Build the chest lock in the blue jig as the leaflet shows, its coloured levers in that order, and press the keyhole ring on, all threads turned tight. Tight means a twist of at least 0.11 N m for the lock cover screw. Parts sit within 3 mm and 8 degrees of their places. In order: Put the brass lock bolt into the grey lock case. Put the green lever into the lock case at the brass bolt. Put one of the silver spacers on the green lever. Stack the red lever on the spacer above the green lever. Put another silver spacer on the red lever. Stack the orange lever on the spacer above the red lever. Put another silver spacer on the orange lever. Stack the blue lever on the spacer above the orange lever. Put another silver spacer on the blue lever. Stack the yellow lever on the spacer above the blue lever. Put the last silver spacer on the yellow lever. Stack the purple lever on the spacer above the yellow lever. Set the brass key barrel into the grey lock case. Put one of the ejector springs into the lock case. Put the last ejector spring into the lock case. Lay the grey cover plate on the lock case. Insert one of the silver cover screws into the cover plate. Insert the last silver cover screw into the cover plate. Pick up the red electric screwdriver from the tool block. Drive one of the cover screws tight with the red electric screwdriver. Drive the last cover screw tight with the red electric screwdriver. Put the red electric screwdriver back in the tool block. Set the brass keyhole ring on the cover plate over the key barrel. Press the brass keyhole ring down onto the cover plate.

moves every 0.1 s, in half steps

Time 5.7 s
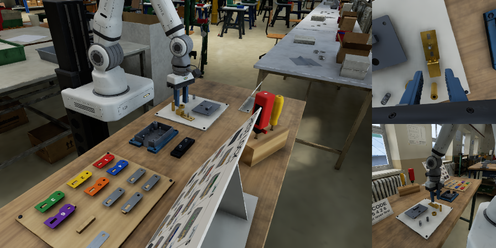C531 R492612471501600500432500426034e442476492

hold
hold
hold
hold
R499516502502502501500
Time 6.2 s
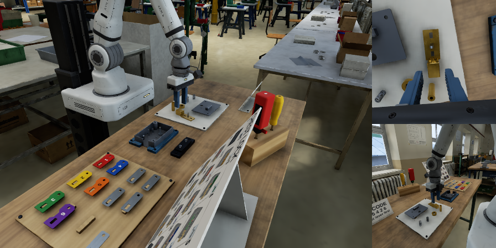C531 R492612471500600500436500423034e443476492

R497534503503502503500
R499546504
R499542502
R499526502
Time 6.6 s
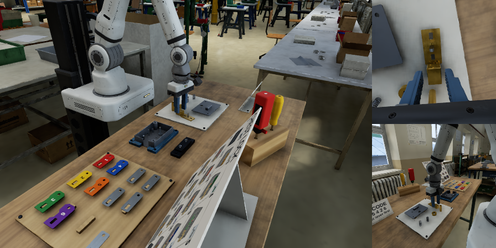C531 R492620472499600501436500423034e450479489

R498512499
R500502500
hold
R500498500500500500480
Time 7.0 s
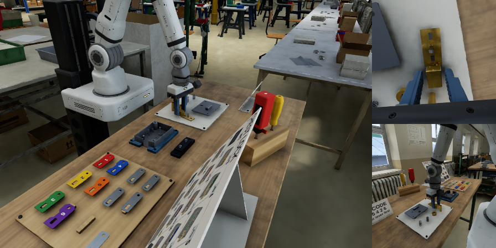C531 R492622472499600501436500423034e451480488

hold
R500500500
hold
hold
hold
hold
R500500500500500500490
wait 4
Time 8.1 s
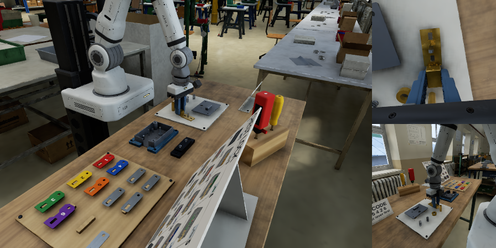C531 R491621472499600501436500423021e451480488

R500486500
R500472500
R500452500
R497440497500498500500
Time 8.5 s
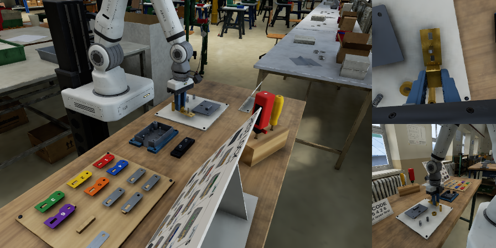C531 R492615472499600501436500423021e447478490

R490434478500480500500
R480438458500460500500
R473458441500444500500
R470482433498434499500
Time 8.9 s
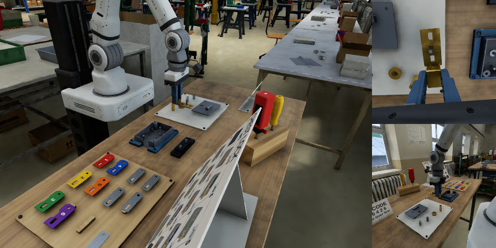C531 R487605463499600501460501408021e436474492

R470498433498430499500
R473500436498428499500
R474500439500428500500
R475500441500428500500
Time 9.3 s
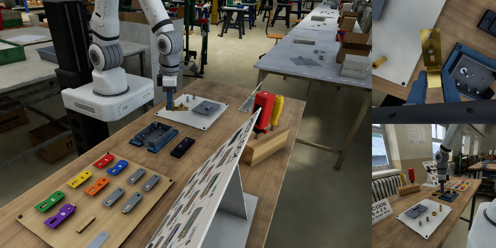C531 R481605450499600501509501400021e434474488

R475500443498428499500
R475498443498428499500
R473498441498428499500
R471500436500428500500
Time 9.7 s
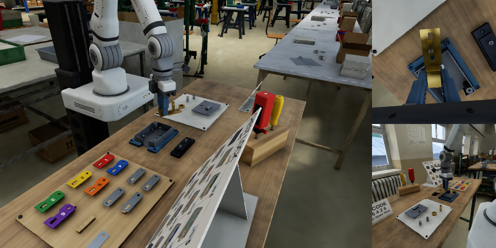C531 R476605439500600500555500417021e433475483

R469504429500428500500
R469508429500430500500
R476524446500448500500
R487534468500466500500
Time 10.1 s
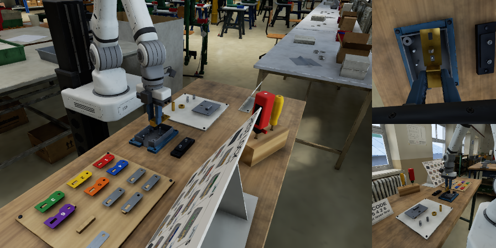C531 R470608426500600501584500446021e434477475

R495528490
R499510497
R498500499498500499500
R500498500
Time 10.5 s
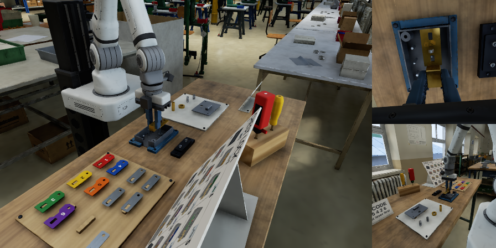C531 R470611425500600500586500449021e435478472

hold
R497498497
R490502486
R482504473
R475508460499498497500
